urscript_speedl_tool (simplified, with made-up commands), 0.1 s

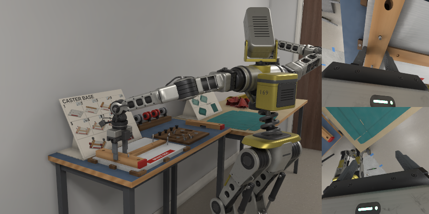R 693 188 1976, 0 100 0, 84 0 54, 110. L -172 461 1269, 0 100 0, 57 0 82, 48. Base. Camera 506, 0 19 98, 100 0 0

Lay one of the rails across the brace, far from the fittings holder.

right: speedl(in_tool([0.000, 0.000, 0.000, 0.00, 0.00, 0.00]), a=5)
right: rq_move(0)
left: speedl(in_tool([-0.001, 0.000, 0.008, -0.01, 0.01, 0.02]), a=5)
left: rq_move(103)
set_base([0.000, 0.000, 0.00])
